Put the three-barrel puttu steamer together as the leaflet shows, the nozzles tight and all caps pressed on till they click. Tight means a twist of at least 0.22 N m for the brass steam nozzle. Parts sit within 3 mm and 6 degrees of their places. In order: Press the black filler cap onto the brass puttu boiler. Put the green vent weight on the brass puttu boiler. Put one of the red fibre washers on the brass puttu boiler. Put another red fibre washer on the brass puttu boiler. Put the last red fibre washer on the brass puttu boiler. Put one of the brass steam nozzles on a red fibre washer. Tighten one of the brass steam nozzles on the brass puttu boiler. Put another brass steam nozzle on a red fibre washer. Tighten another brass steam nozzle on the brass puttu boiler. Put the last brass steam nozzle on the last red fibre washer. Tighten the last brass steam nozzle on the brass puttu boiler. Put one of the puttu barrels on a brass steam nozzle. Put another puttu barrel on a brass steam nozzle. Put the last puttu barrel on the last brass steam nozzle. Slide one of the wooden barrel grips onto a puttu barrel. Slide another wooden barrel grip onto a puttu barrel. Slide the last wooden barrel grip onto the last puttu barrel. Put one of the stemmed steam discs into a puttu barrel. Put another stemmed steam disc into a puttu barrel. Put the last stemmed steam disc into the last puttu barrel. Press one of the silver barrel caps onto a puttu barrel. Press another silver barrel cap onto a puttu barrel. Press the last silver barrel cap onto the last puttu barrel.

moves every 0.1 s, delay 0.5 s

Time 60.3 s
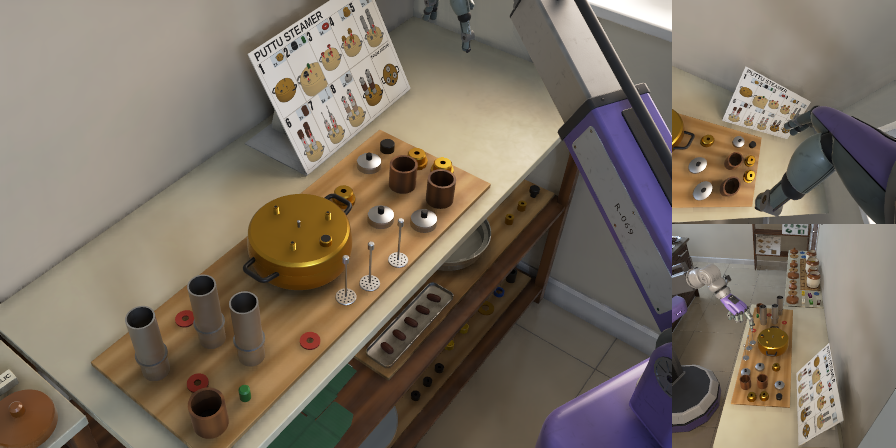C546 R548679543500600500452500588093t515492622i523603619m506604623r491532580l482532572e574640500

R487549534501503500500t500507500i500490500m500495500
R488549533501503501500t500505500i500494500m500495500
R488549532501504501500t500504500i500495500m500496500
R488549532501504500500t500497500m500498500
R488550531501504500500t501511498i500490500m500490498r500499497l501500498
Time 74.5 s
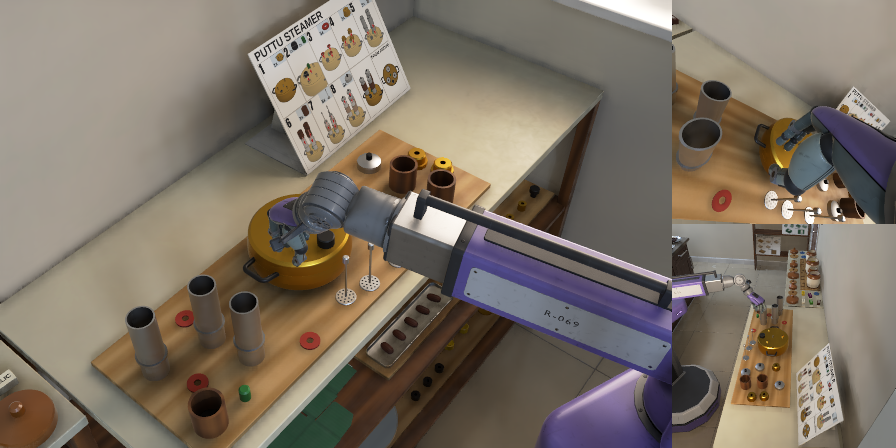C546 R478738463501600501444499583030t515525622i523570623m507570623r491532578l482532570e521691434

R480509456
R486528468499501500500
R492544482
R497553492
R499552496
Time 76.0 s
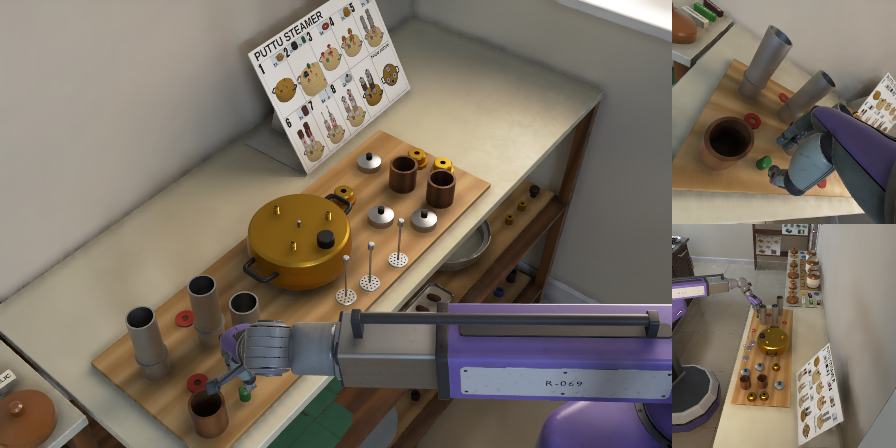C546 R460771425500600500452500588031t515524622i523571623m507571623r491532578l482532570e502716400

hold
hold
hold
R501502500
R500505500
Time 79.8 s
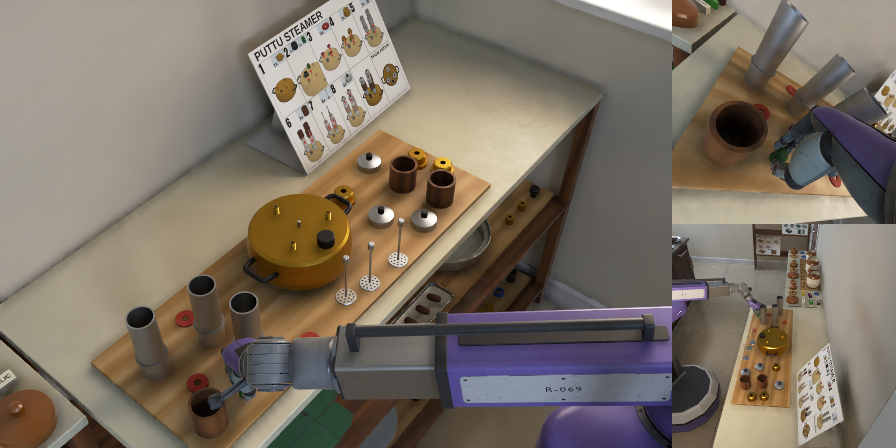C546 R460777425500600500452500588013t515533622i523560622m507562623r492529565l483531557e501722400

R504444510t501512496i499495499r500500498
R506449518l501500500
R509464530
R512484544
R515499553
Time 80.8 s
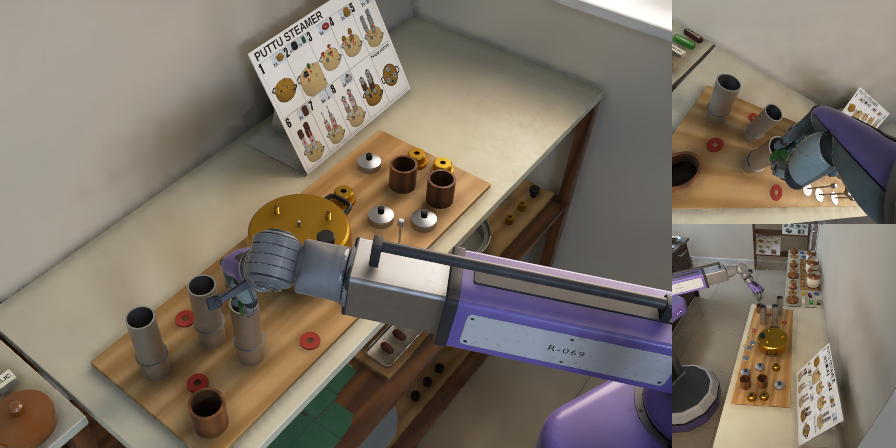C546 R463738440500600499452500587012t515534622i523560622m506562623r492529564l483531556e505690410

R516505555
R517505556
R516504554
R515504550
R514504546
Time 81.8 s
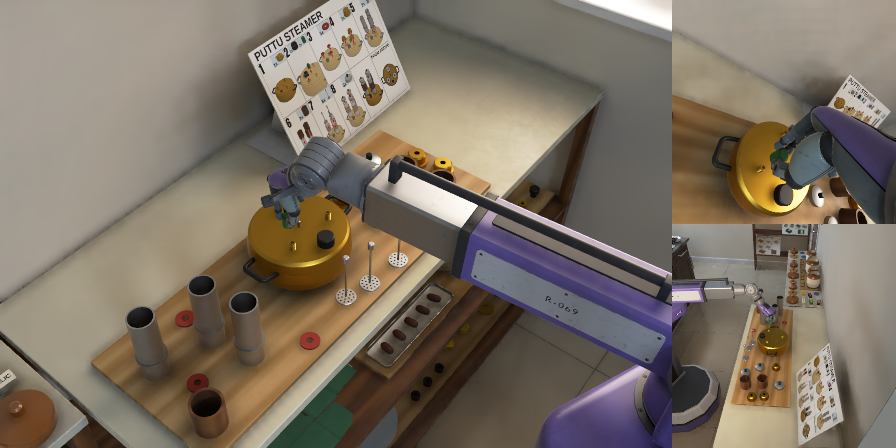C546 R478744496500600499452501587012t515534622i523560622m506562623r492529564l483531556e516695460

R502511501
R501507500t500508498l500500501
R501503500
hold
hold
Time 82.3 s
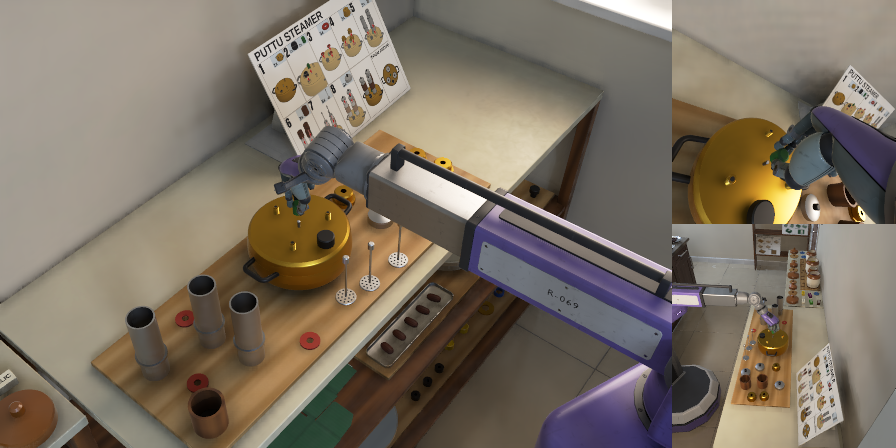C546 R480751507500600500452500587012t514534622i523560622m506562623r492529564l483531556e517700469

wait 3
R501500499499500500500
R501501499497500500500
R501503499t502509497
R501505500498500499500
R501507500
R501509500
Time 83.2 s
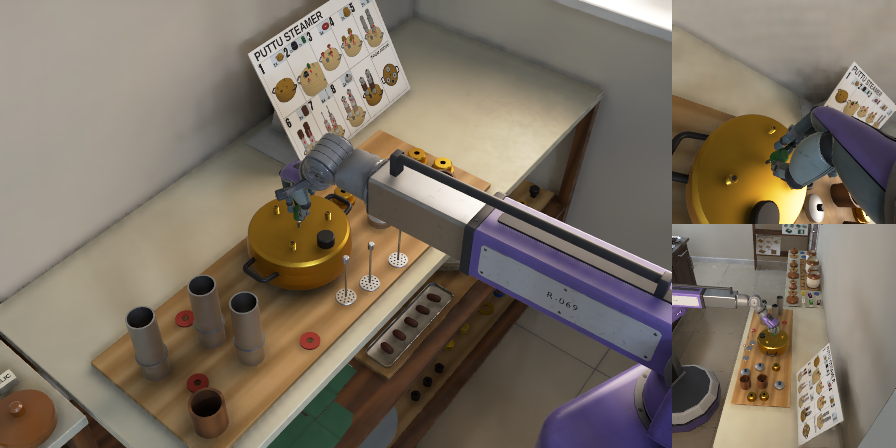C546 R480754507500600500452500588013t514533622i523560622m506562623r492529564l483531557e517703469

R502509499
R502508499
R501505500
hold
R501499500
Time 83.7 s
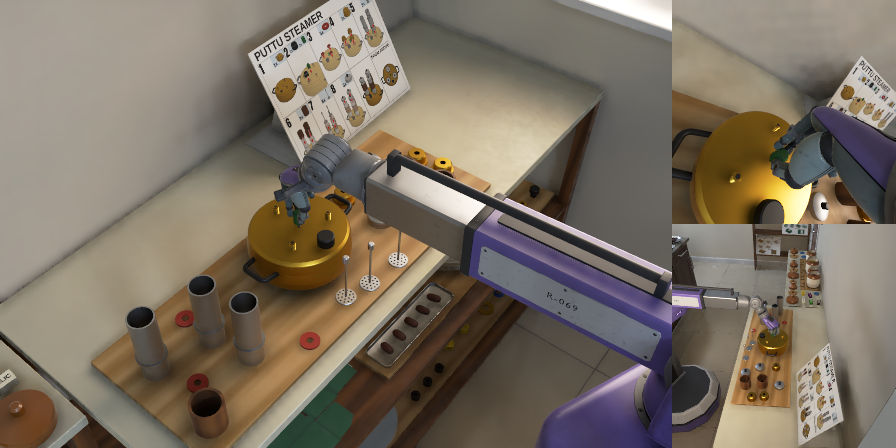C546 R480757507501600496452504587012t515533622i524560622m506562623r492529564l483531557e516704471

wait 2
Rt500504499i500499500m500497499r500500499
R501498500t500499500i500501500m500501500r500500499l500500499
Rr499500500l500500499
Ri500501500m500501500r499500500l500500501
Rt500499500i500501500m500501500r500500501l500500501
Ri500502500m500501500r501500500
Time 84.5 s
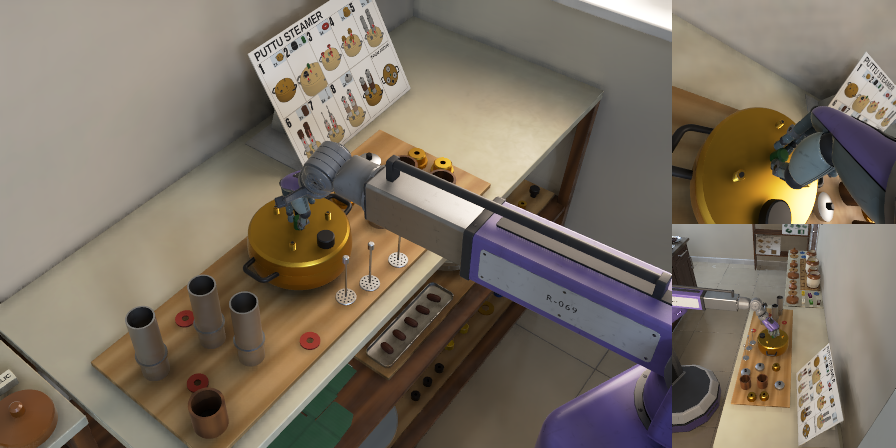C546 R480760507501600496452504587012t515533622i524560622m506562623r492529564l483531557e516707470

Rt500495500i500505501m500504500r501500500
Rt500493500i500508500m500507500r500501505l501500505
Ri500507500r499501506l500500509
Ri500504500m500503500l500500506
Rr499500503l500502509
R502498499r500501503
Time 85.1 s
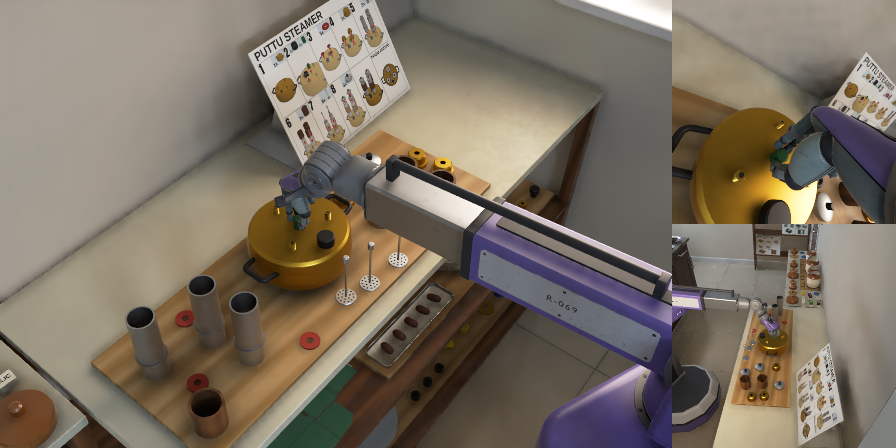C546 R480760507501600496452504587017t515531622i524563623m506564623r492529565l482531557e516707471

R502496499r500501503
R501492500r500501503
R501487500r499500502l500501502
R501484500r499500502
R502486500r500500501
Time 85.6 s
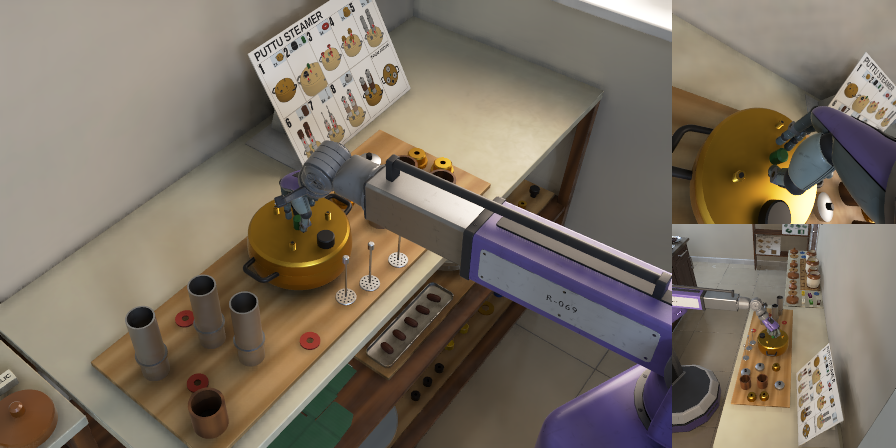C546 R480760507501600496452504587031t515525622i524570624m506570623r492530572l482531564e516707471

R501491500
R501495500l501500501
hold
hold
hold
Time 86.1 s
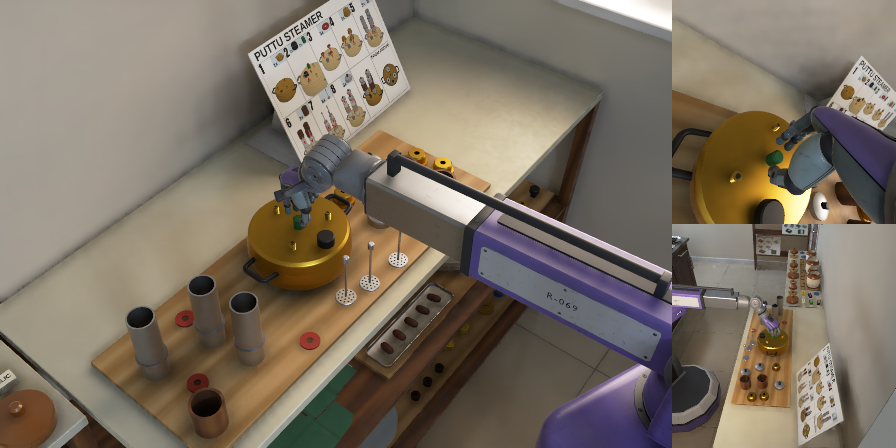C546 R480756507501600496452504588031t515524622i524570623m506570623r491531577l481532570e517704470

Rt501498500i500503500m500499499
Rt500490502i498512500m499492497
Rt500478502i496524498m499478484
Rt500471500i494527496m500472473
Rt500476498i494521495m501477471
Rm501489484
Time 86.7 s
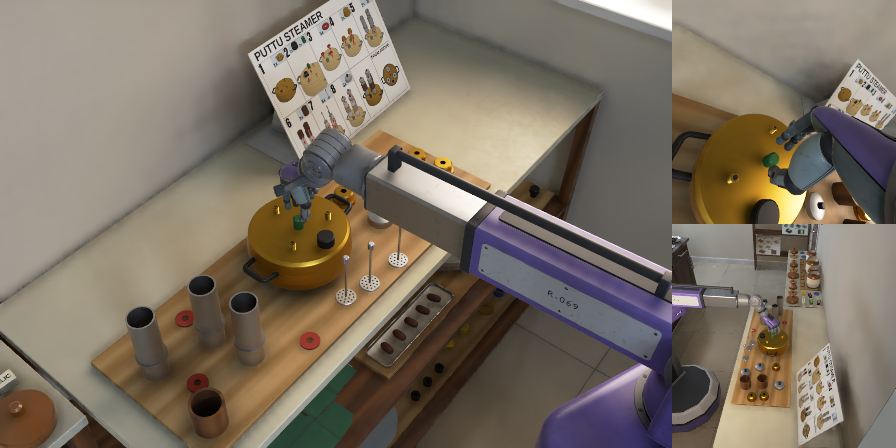C546 R480754507501600496452504587031t515524622i524571623m506570623r492531578l482532571e516702471

Rm501495492
Rm500498495
Ri499499500
R501495499t500504500i499496501
R501490497t500508500i499493502
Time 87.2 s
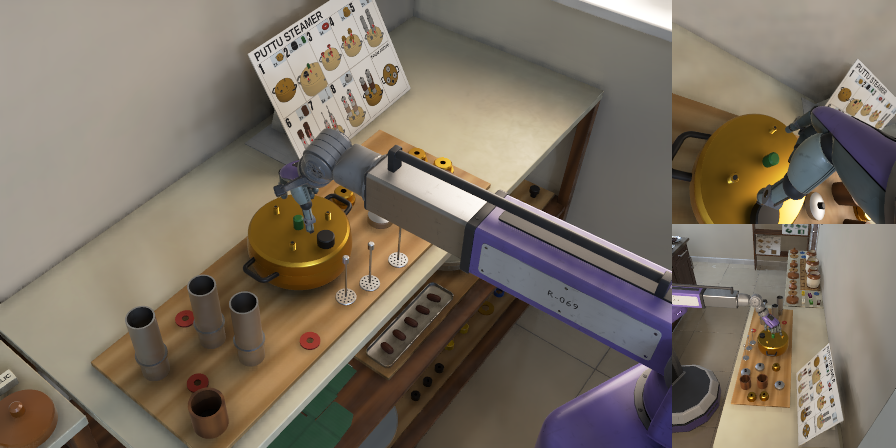C546 R480754507501600496452504587062t515493623i517601619m506539594r492531578l482532571e516702471

R500486487500501501500t500510500i500492503
R497485474500502501500t500510499i500491502
R494485461500507500500t500509495i500491498
R492486452501513500500t500511489i500491493
R490487447501518500500t500510487i500491488
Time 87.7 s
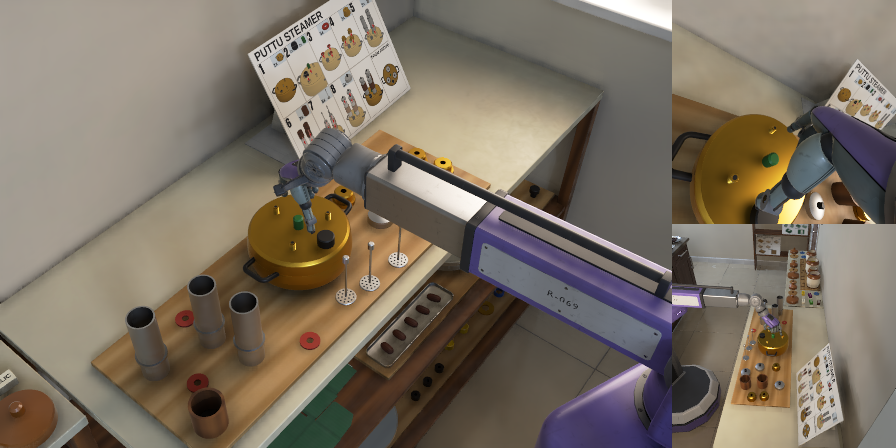C546 R480753507501600496452504587061t515493622i515601619m506537587r492531578l482532571e516702470

R488488446501520500500t501507490i501491486
R485489448500520500500t501506494i501496493
R482488449500520500500t501505497i501496495
R479488451500520500500i500498500m500499499r500500499l500500499
R476488452500520499500t500500499i500501500m500500499l500501500
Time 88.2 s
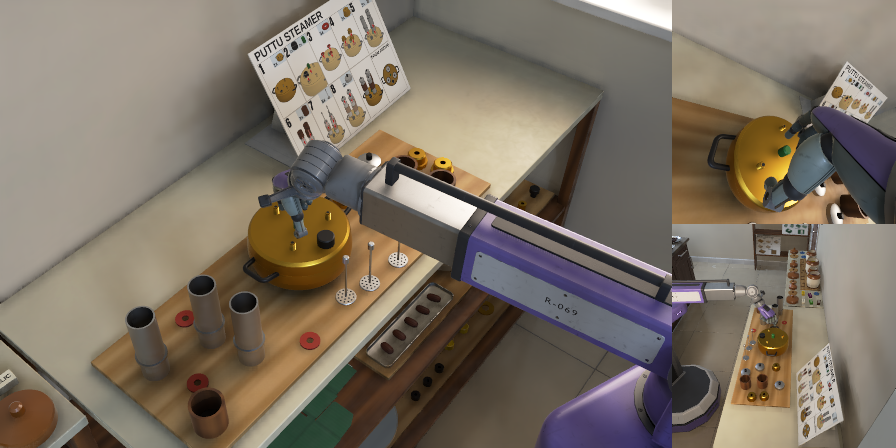C546 R478746490500600497463503593036t515510615i515586617m506537587r492531578l482532571e514696457

R473489454500520499500t500501500i500501500
R469488456500520499500t500503500i500497499m500500499r500499499l501500500
R466488458500521499500t500501500i500499499m500500501r499500500l501500501
R464488460500521500500t500502500i500499500m500500501l501500500
R462489461500519500500t500499500i500500499l500500501
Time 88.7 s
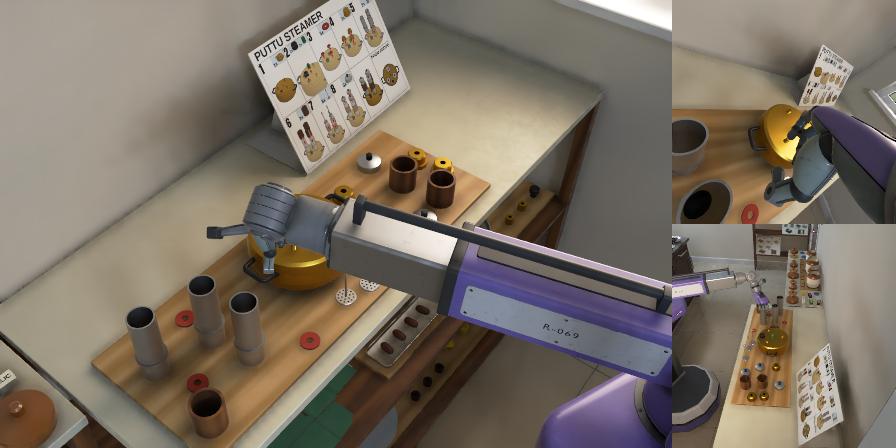C546 R468740463499600499500501600024t516518606i516578607m506536586r492531578l482532570e496691428

R460491462500517499500
R466508469500512499500
R476532479t500499500
R487550489499502500500r501500500
R493556494
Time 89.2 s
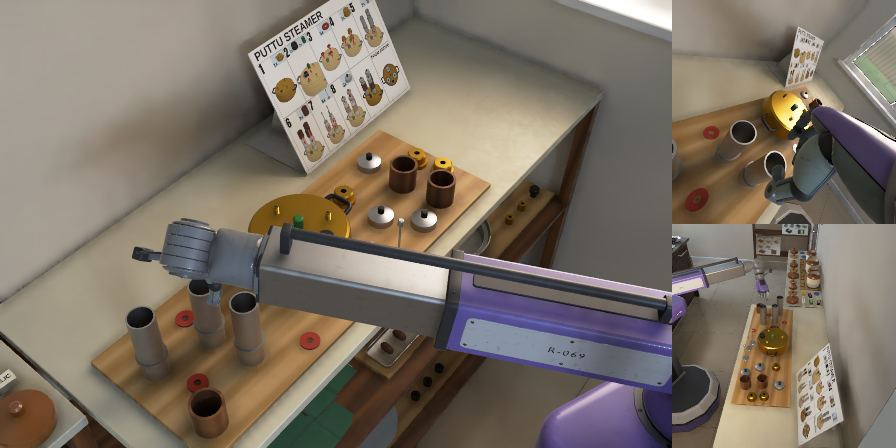C546 R453735444499600500531500595022t516520606i516578606m506536587r491531578l482532570e477688414

R497554497
R499551498
R500547499
R500543499
R500537499
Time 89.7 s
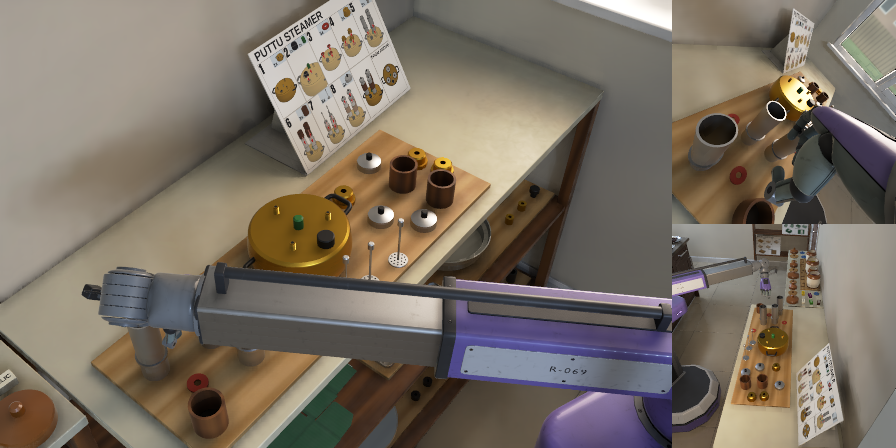C546 R440748432500600500544499590023t516519606i516577605m506536587r491532578l481532571e457695403

R500531500
R501523500
R501517500
R501511500
R501506500
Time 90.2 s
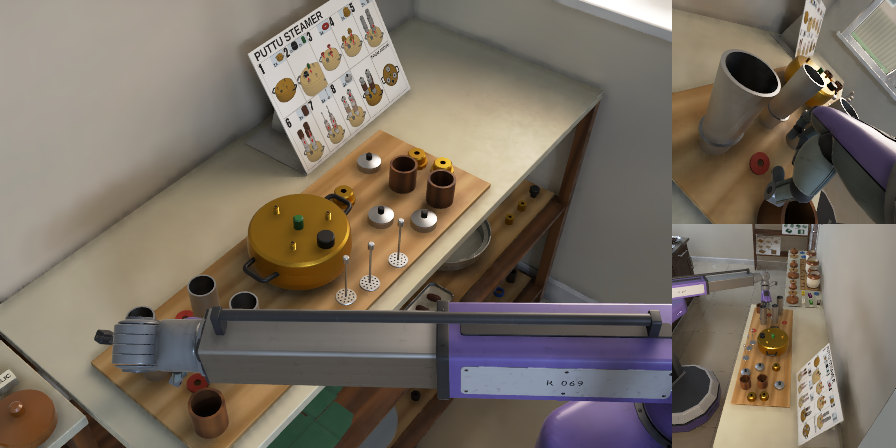C546 R439774431500600500544500590023t516519606i516577605m506536587r492532578l482532571e456721402

R501502500
hold
hold
R501499500
hold
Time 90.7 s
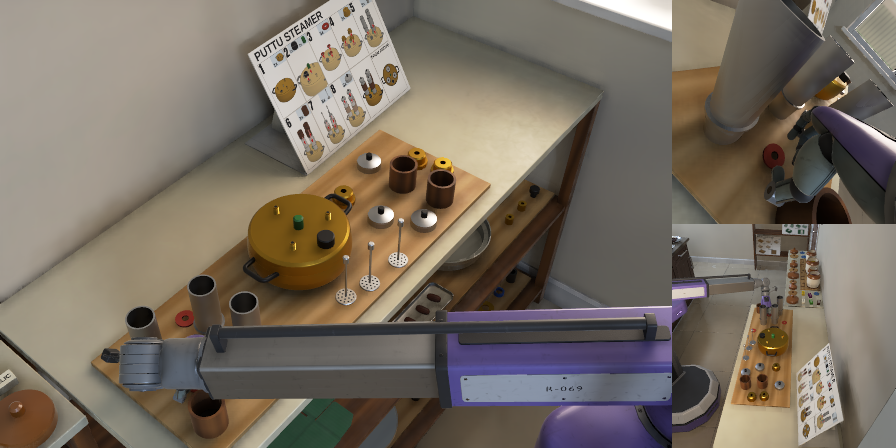C546 R439782431500600500544500590023t516519606i516577605m506536587r492532578l482532571e455728402

hold
R501503500
R501508500
R500511500
R500511500t500501499i500498500
R501507500t501504498i501495500
R501503500
Rt501504498i501495500
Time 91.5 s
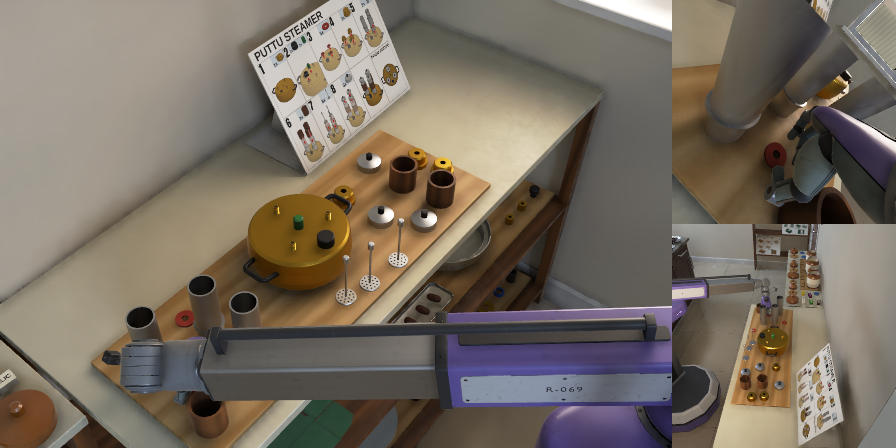C546 R439784431500600500544500590023t516519606i516577605m506536587r492532578l482532571e455729402

R501501500t500505499i500495500
Rt500505500
Ri500496500
Rt500499500i500499500
Rt500502499i500496499m500499497r500499497l501500498
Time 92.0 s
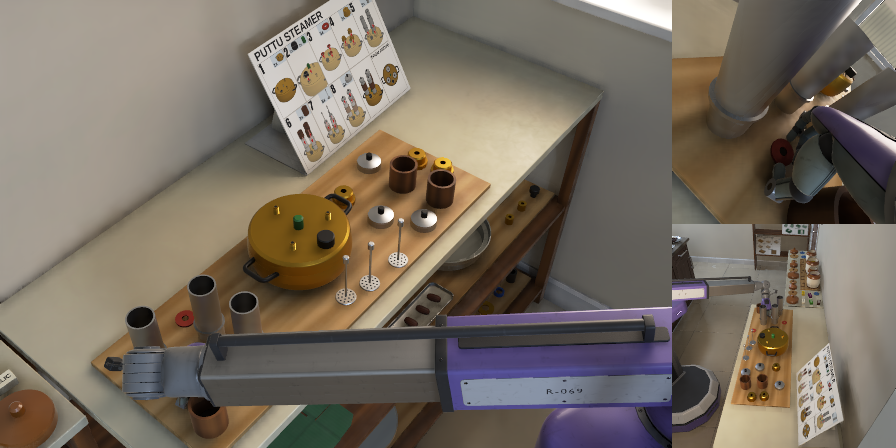C546 R439788431500600500544500590018t517522604i517574605m506536587r492532578l482532571e455733402

Rm500498496r500499496l502499496
R501500500t500504499m500498496r500499496
Ri500496500m500498496r500499496l501499496
Rm500498496r500499496l501499496
Rm500499496r500499496
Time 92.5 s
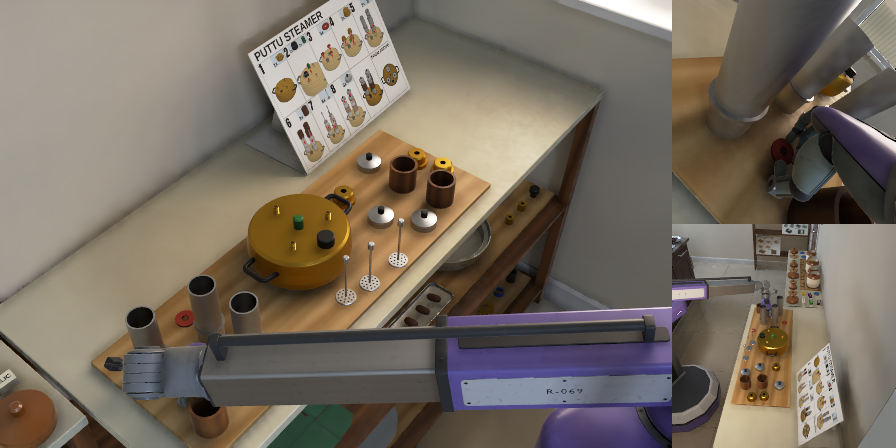C546 R439788431500600500544500590013t517525604i517571605m506536587r492532578l482532571e455733402

R501499500m500499496r500499496l501500497
R501496500t501505498i501495498m501499496r500499496
R501492500m501499496r500499496l501500497
R501487500t501505498i501495498m500499496r500499496l501500497
R501478500
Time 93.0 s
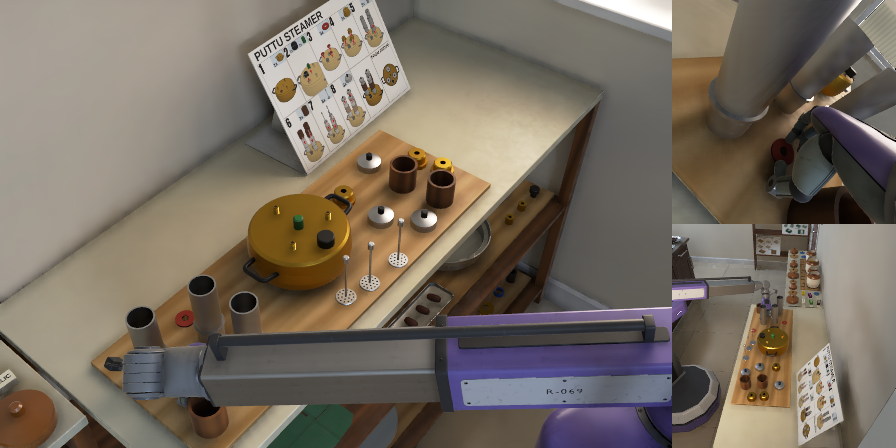C546 R439788431500600500544500590011t517525604i517570605m506533580r492530573l483530564e455733403

R501467500m500500497r500500496l500501498
R501455501
R502447501
R503441502t499505498m500501498r499500497l501500499
R503440503
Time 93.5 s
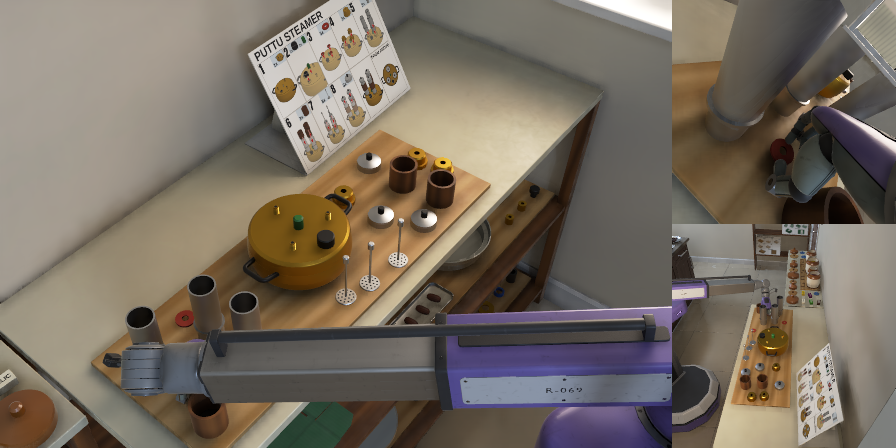C546 R439784431500600500544500590009t518526604i518569605m507532574r492528567l483530559e455730403

R504439505
R506441507
R512453517500497500500
R521474530500492500500
R529495542500487500500
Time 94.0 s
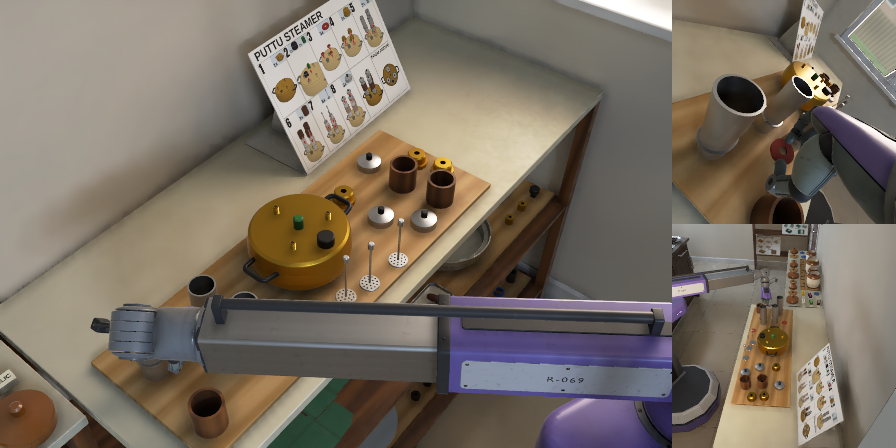C546 R440758432500600500544500590009t517526604i518569605m507532570r492528564l483531556e456706403

R533508546500484500500
R534513548501482500500
R534514548501481500500
R534514548501480501500
R534515549501480501500
